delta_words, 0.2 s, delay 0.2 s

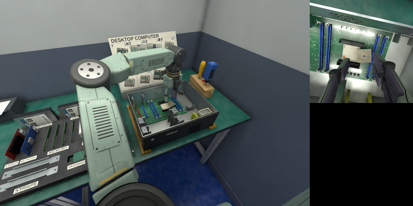R 91 466 535, 0 100 -1, 84 0 54, 50. Base. Camera 512, 0 69 72, 100 0 0

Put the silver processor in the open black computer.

R right 8 down 37 away 3 tipaway 1 ccw 3 B500500500
